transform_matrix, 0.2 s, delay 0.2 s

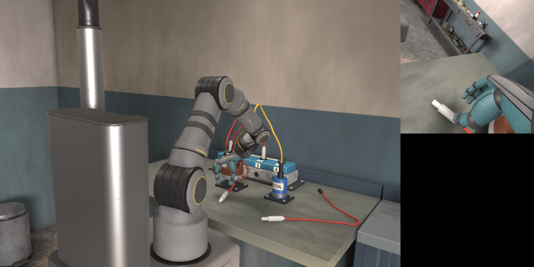R 448 150 66, -6 0 -100, -24 97 2, 29, tips 12 19 105, 18 60 106, 3 60 106. Base. Camera -478 -504 463, 75 63 -19, 64 -77 1
matrix: -0.969 -0.239 -0.058 0.448 -0.240 0.971 0.001 0.150 0.056 0.015 -0.998 0.066; gripper: 0.029; thumb: 0.012 0.019 0.105; index: 0.018 0.060 0.106; middle: 0.003 0.060 0.106
base: 0.000 0.000 0.000

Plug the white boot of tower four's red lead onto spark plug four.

matrix: -0.967 -0.252 -0.042 0.449 -0.252 0.968 -0.011 0.150 0.044 0.000 -0.999 0.060; thumb: 0.013 0.018 0.105; index: 0.018 0.061 0.106; middle: 0.003 0.061 0.106
